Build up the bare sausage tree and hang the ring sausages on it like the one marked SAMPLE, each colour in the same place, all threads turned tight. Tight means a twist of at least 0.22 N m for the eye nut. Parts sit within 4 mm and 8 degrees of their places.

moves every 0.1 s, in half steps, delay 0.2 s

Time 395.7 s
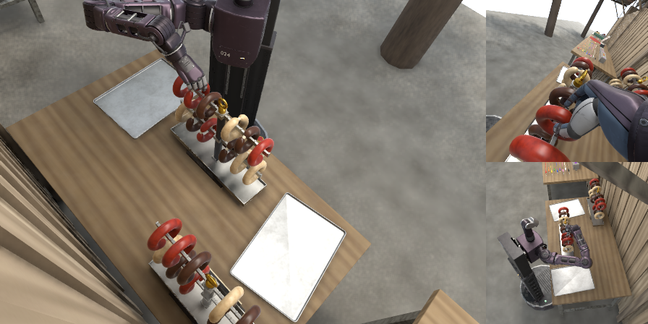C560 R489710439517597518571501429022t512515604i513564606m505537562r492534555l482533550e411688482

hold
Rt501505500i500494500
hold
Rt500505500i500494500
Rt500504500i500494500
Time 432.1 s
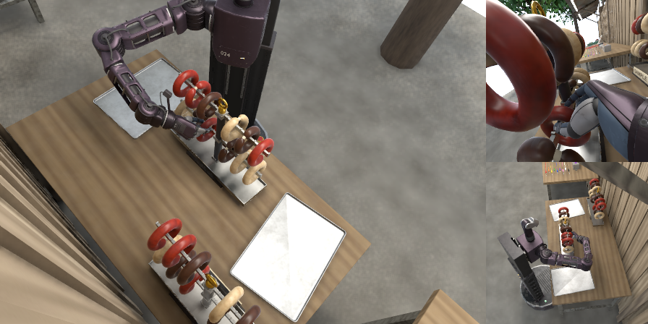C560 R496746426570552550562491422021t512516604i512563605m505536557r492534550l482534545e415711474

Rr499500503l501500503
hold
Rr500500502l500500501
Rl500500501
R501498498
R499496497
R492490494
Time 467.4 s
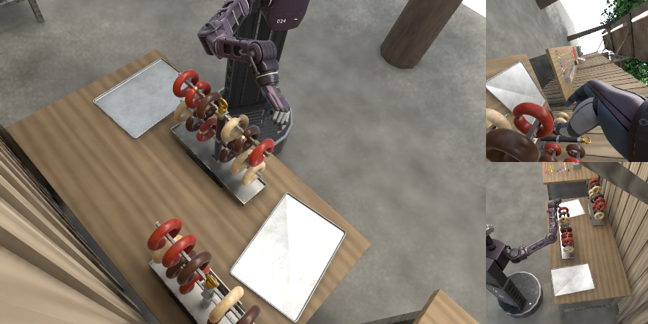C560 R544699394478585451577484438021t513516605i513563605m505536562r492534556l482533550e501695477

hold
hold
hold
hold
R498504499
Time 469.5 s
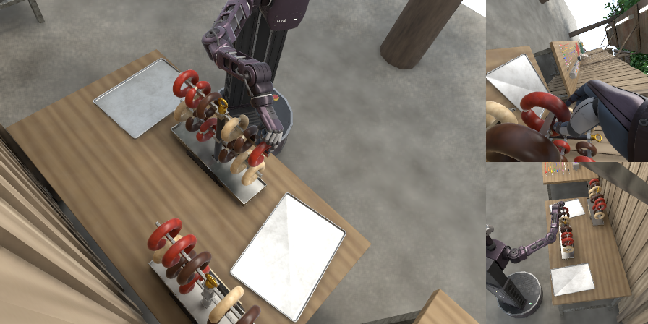C560 R541712386477585453576485436018t513519605i513562605m505536562r492534556l482533550e503700475

Ri500494500
Rt500501500i500498500
Rt501510498i501493498m500500499r500500499l501500500
Rt502518495i502487496m500500497r500500497l501500498
Rt502521493i503483494
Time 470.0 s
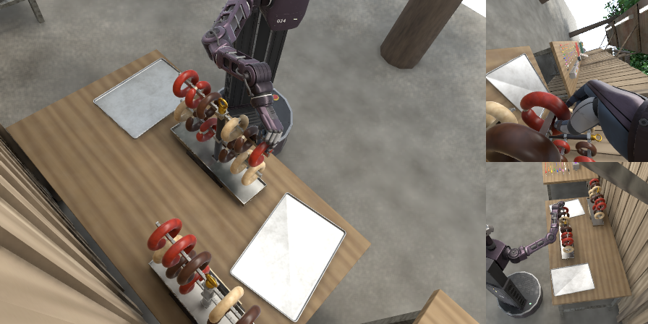C560 R541712386477585453576485436013t513521605i513557606m505536562r492534556l482533550e503700475

R501496503m500500497
R501494503t501520493i502481493m500500497r500500498l500500498
Rr500500498
Ri502481494m500500497r500500498l500500498
R503496504
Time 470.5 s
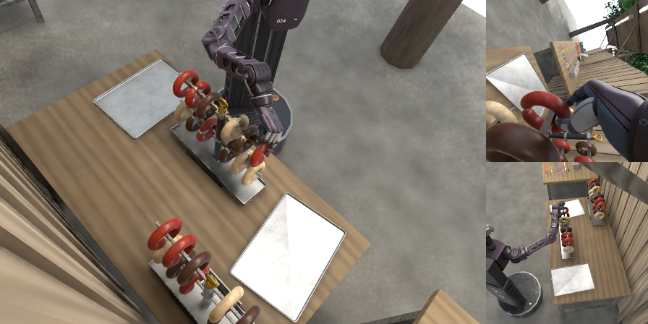C560 R540711386477585453576485436009t513525604i513556605m505536558r492534552l482533547e503700475

Rm500500497r500500498l500501498
hold
hold
R500498504m500501499r500501498l500501498
R499498506
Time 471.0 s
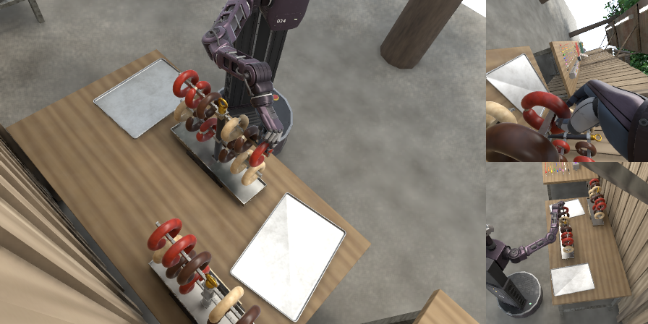C560 R541711386477585453576485436009t513525604i513556605m505536554r492534549l482534544e503700475

R495498509500502500500
R495498509
R495500509r499501499
Rt501515496i502486496
Rt501505499i501495499r500501500
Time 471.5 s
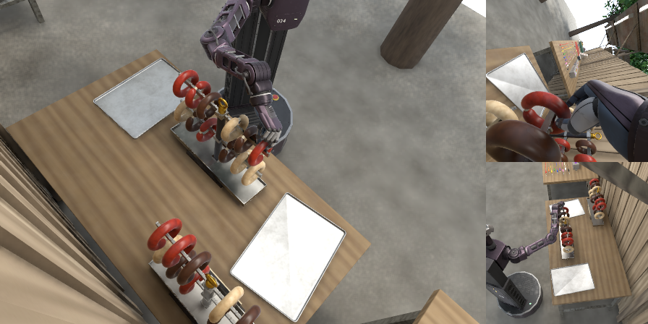C560 R540711387476585453575485436009t513525604i513556605m505537553r492535548l482535543e502700476

Rt500499500i500501500r501499501
Rt500497500i500503500
Rt500496500i500505500
Rt500492500i500507500m500499504r500499502l500499503
Rt500494500i500505500m500500505r499499505
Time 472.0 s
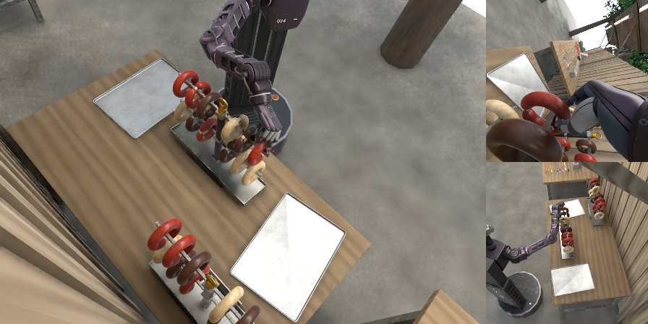C560 R539712388476585453575485436014t513521605i513559606m505537553r492534548l482535543e501700476

Ri500501500m500500505l500498505
Rm500500505l500499502
Rt500497500m500500504r500500502l500500501
Rr500500502l500500501
Rm500500502
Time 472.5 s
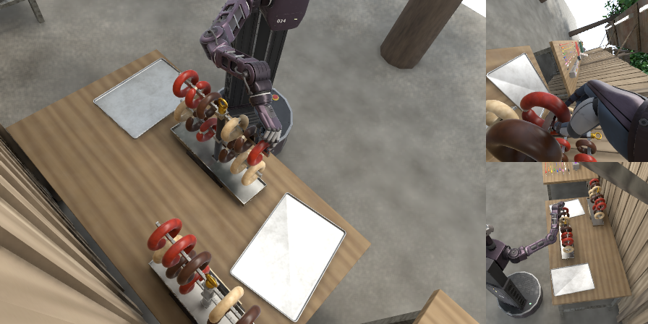C560 R540711388476585453575485436020t512517604i513563606m505537560r492533553l482533547e501700476

Rt501496500
Rr500501501l501500501
Rl501500501
Rt501495501l500500501
Rl500500501
R502496505
R503488511
R505474516t501494501
R510460523t501496500e494480504
R516448531t500502500e494474504
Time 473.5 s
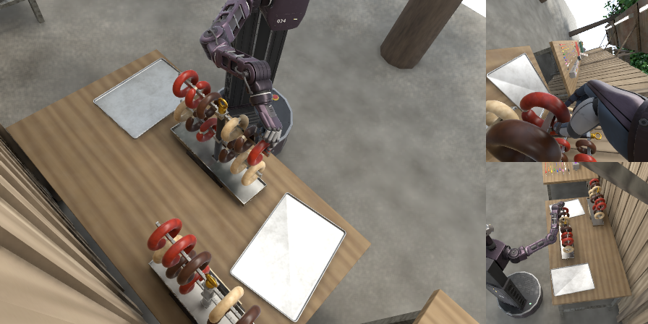C560 R540711388476585453575486436021t513516605i513563606m505537562r492534555l482533549e501700476

R511438539497500496500t500499500i500504500e482474509
R499430549492502489500t499499500
R477430558490506475500
R451436565493512461500
R427442568500516448500
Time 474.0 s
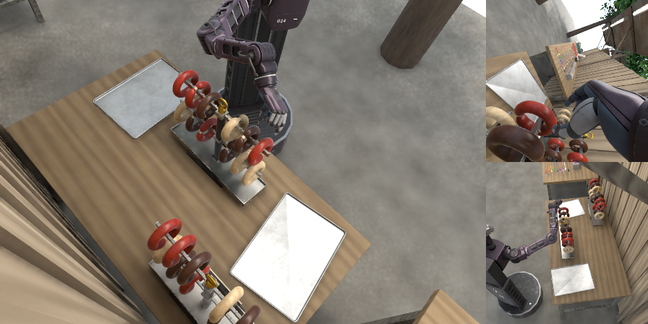C560 R542699395478585451574482436026t513512605i513566606m505537563r492534555l482533549e498695478

R409444572505518442500
R399446578508518441500
R392448584509518444500
R388454586510516445500
R384460586512514446500
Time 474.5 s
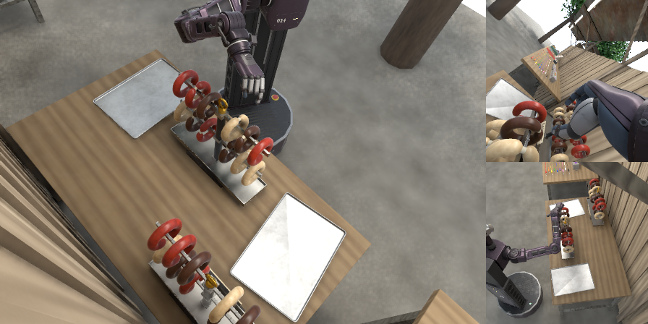C560 R525685411507587452553456428028t513511605i513567606m505537563r492534555l482533549e478697491

R384470586516514447500
R385480587518514447500
R388494586518514447500e447484634
R389508585521516446500
R394526583524516445500
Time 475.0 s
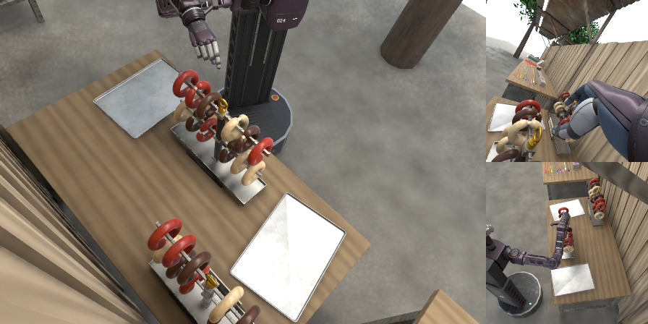C560 R499677432539582458521448417028t513511605i513567606m505537563r492534555l482533549e459695518

R402544578529518443500
R414562571529518443500
R430578563530518446500
R443594554533520449500
R456608547535520450500
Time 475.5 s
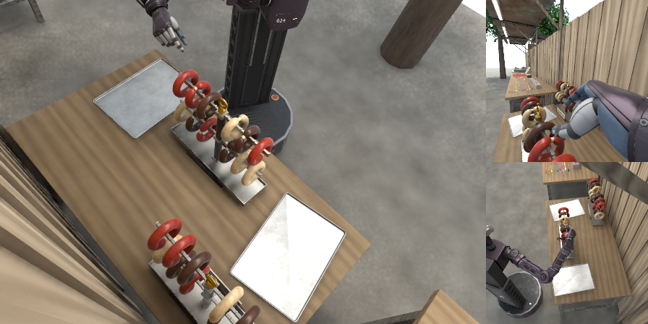C560 R475683451568564464487463408028t513511605i513567606m505537563r492534555l482533549e453694547

R466620539534520457500
R479628532531518466500
R488636523528516481500
R498640517526512493500
R507636508527510505500
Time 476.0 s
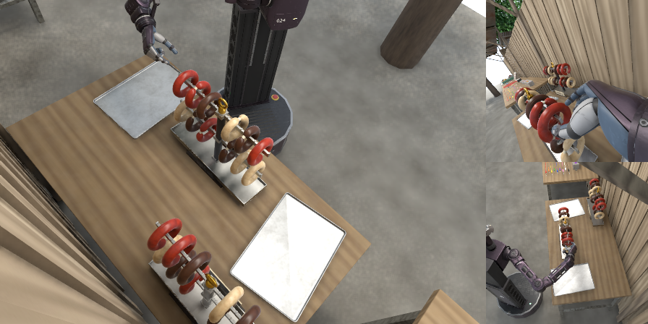C560 R465705462583545466464494407028t513511605i513567606m505537563r492534555l482533549e454700563

R515622501529510510500
R518594496526510511500
R514558494518508509500
R510526494511504505500
hold
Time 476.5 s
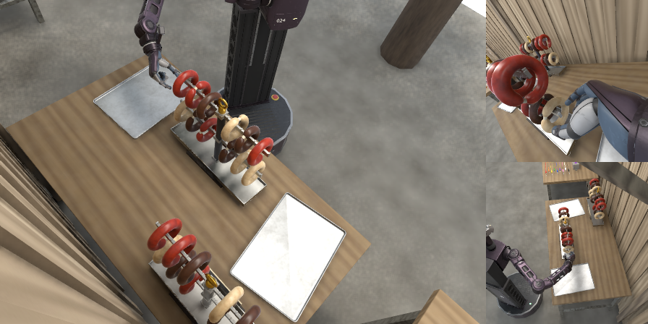C560 R466739465580550468454517413028t512511605i513567606m505537563r492534555l482533549e454701564

hold
hold
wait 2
R502498496
hold
R502500496
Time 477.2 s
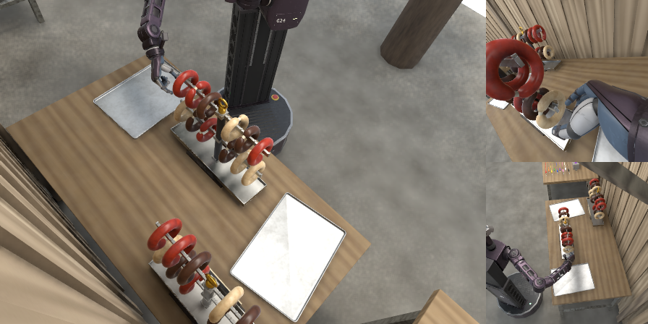C560 R466742464578554469452520414028t513511605i513567606m505537563r492534555l482533549e454699562

hold
hold
hold
R508504493
R514510485
R524520474499500502500
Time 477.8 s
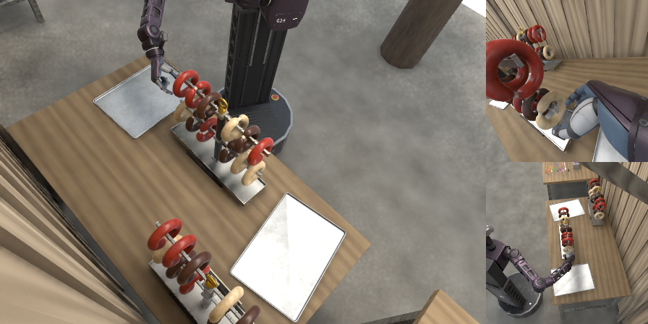C560 R466742463578554469452520414028t513511605i513567606m505537563r492534555l482533549e454699562

R532526469
R533528470
R532526476
R526516489
R521508499
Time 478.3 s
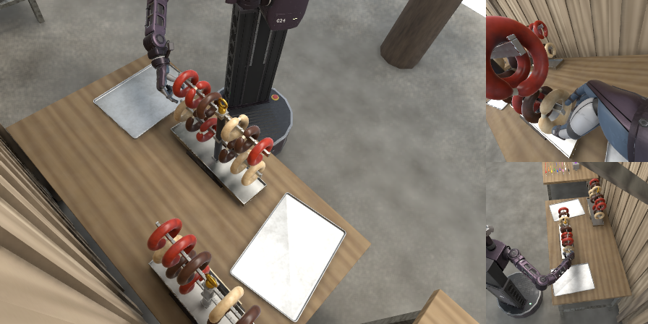C560 R472748458578554469452519414028t513511605i513567606m505537563r492534555l482533549e453700556

R512502506
hold
R505498503
hold
hold
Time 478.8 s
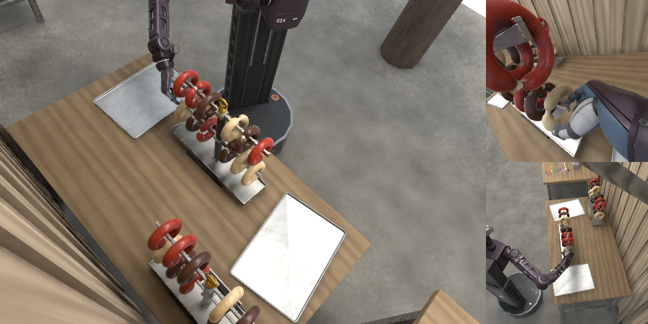C560 R475750457578554468452519414028t513511605i513567606m505537563r492534555l482533549e453699554

hold
hold
hold
hold
R502500501
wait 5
R501498498
R498496499
R487488504
R474480511
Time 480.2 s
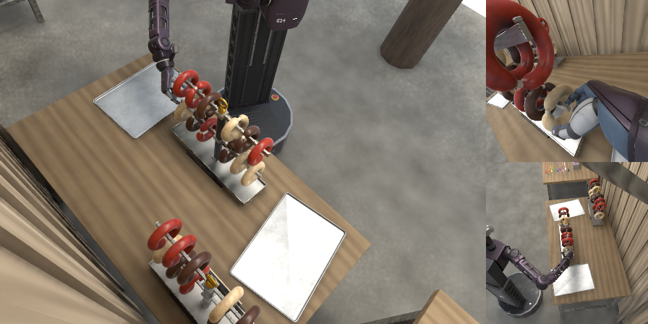C560 R475750458578554468452519414028t513511605i513567606m505537563r492534555l482533549e453699555

R465468525
R464464531
R475470527
R487484516
R497494505
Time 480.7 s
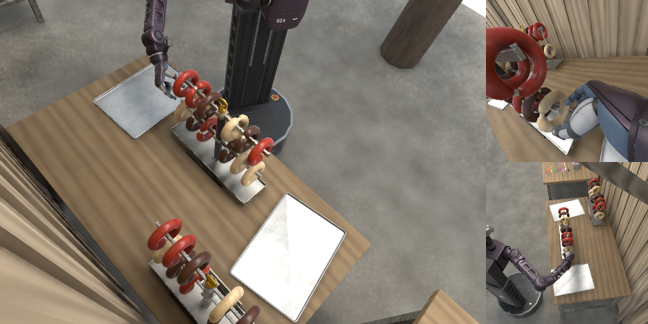C560 R469744461578554468452519414028t513511605i513567606m505537563r492534555l482533549e454699560

hold
hold
hold
R503498499500502500500
R504498500500506500500
R508492502496518498500
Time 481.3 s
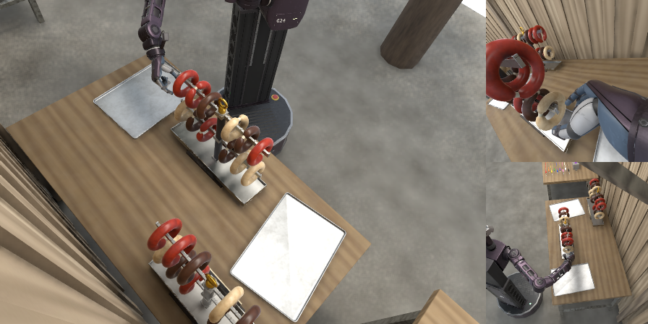C560 R467742464578554468452519414028t513511605i513567606m505537563r492534555l482533549e454699562

R512486504490530497500
R513482505485538494500
R513484505482540495500
R509492505479540496500
R503504504476542494500
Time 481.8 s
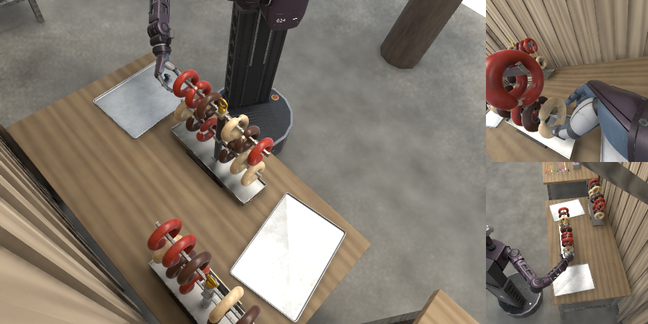C560 R468740464571549450436515425028t513511605i513567606m505537563r492534555l482533549e455693566

R489524503470542493500e496530503
R479540502465542493500e493572501
R476550499465538493500
R479548496468532492500
R488534496476520494500e501572494
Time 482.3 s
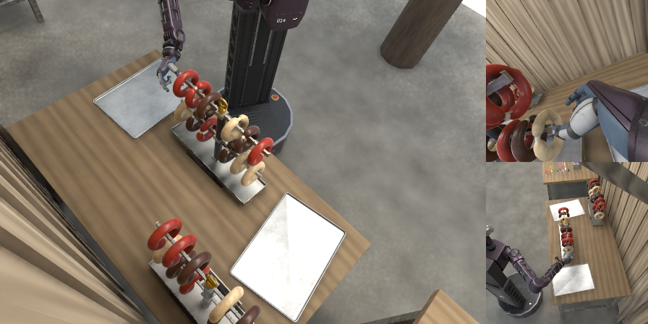C560 R465744464551531420415504448028t513511605i513567606m505537563r492534555l482533549e455693566

R496516498487510498500e504546502
R500504500496504500500e503520504
Re500504500
hold
hold
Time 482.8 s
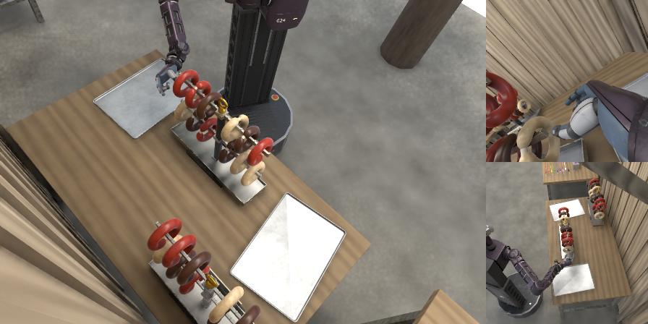C560 R462749463541517410409500459028t513511605i513567606m505537563r492534555l482533549e455707566

hold
R507502495
R514504487
R524508476
R533508467
R537508463
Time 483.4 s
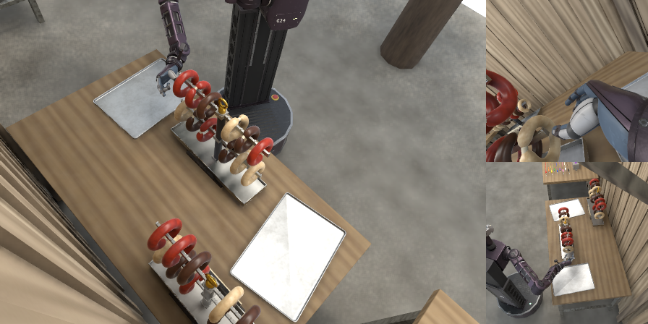C560 R463749462541517410409500459028t513511605i513567606m505537563r492534555l482533549e455707564

R533508465
R521506473
R508504480
R502500487
R499500493
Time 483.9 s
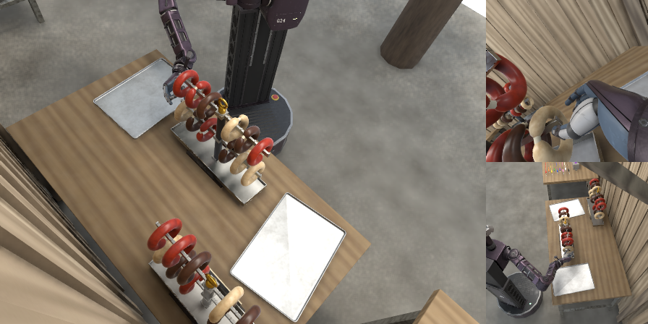C560 R470751455541517410409500459028t513511605i513567606m505537563r492534555l482533549e453708554

hold
hold
hold
hold
hold
R504498502
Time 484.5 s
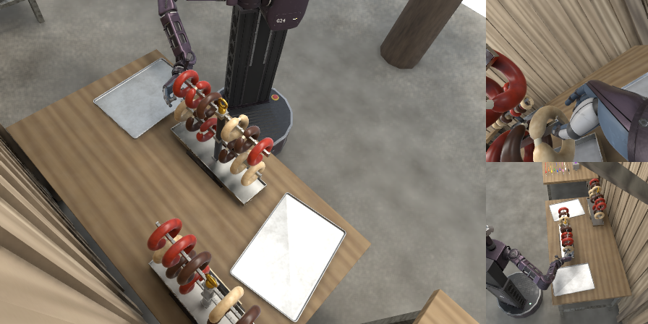C560 R470752453541518410409500459028t512511605i513567606m505537563r492534555l482533549e453708552

R502498505
R495494518
R485492533
R473490544
R463488546e509496570
R468490535
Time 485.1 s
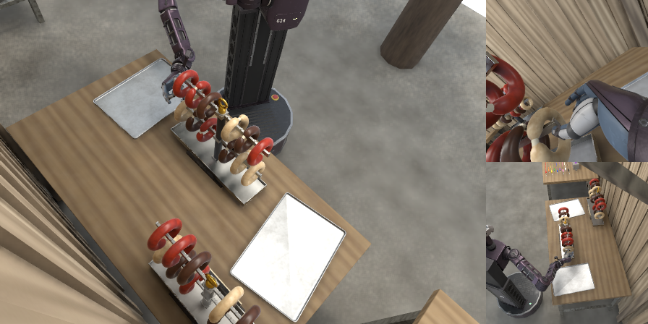C560 R468751457541518410409500459028t512511605i513567606m505537563r492534555l482533549e454707555

R481494519
hold
hold
hold
hold
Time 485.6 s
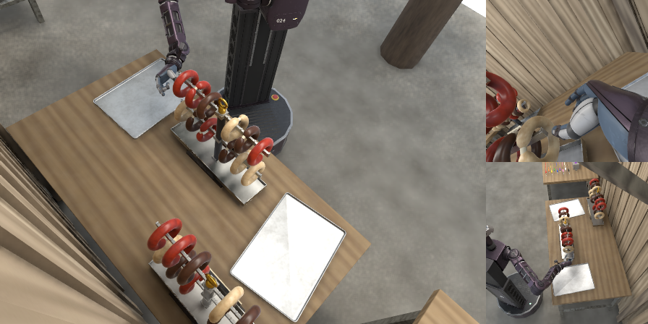C560 R462749463541518410409500459028t512511605i513567606m505537563r492534555l482533549e455707566

R501498503t500489500i500512500
R498498508t500478498i500521498
R491494527i500519498
R483490545i500511498
R475486561
R469486569e526486572
R467486573e523468559
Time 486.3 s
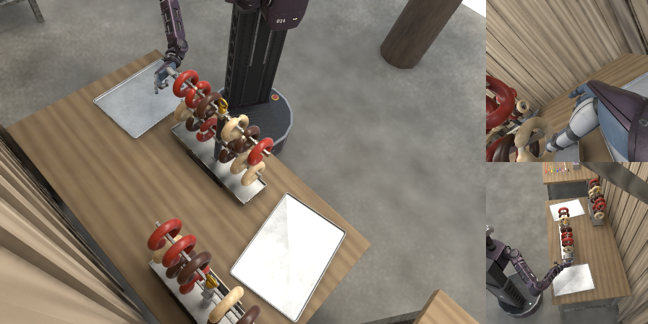C560 R460748468541518410409500459059t512491603i513588604m505537563r492534555l482533549e456706571

R467486573e518446543
R471486569e513438527
R477488558e511446514
R485490537e505460503
R493496519e500472496
